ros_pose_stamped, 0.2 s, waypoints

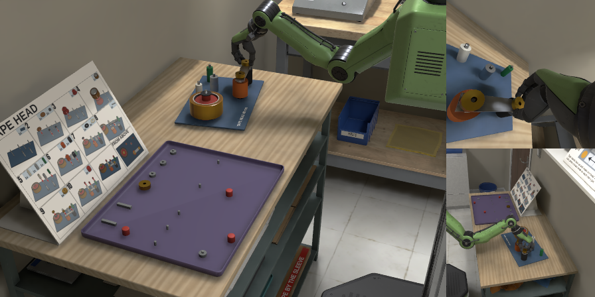R 624 -386 99, -8 -20 -98, 93 -37 0, 24, tips 14 26 124, 24 65 125, 6 64 125, -10 41 58. Base. Camera 38 1349 918, 31 -79 -54, -94 -35 -2
pose: {position: {x: 0.6238, y: -0.3864, z: 0.0987}, orientation: {x: 0.824, y: 0.557, z: -0.088, w: 0.059}}
gripper: {position: 0.0236}
thumb: {thumb_x: 0.0140, thumb_y: 0.0259, thumb_z: 0.1242}
index: {index_x: 0.0240, index_y: 0.0647, index_z: 0.1252}
middle: {middle_x: 0.0064, middle_y: 0.0643, middle_z: 0.1254}
ring: {ring_x: -0.0098, ring_y: 0.0414, ring_z: 0.0575}
base: {forward: 0.0000, left: 0.0000, turn_left: 0.000}

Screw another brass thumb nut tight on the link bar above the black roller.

pose: {position: {x: 0.6238, y: -0.3865, z: 0.0988}, orientation: {x: 0.859, y: 0.507, z: -0.060, w: 0.033}}
gripper: {position: 0.0091}
thumb: {thumb_x: 0.0190, thumb_y: 0.0559, thumb_z: 0.1132}
index: {index_x: 0.0217, index_y: 0.0500, index_z: 0.1203}
middle: {middle_x: 0.0053, middle_y: 0.0494, middle_z: 0.1184}
ring: {ring_x: -0.0098, ring_y: 0.0424, ring_z: 0.0555}
base: {forward: 0.0000, left: 0.0000, turn_left: 0.001}
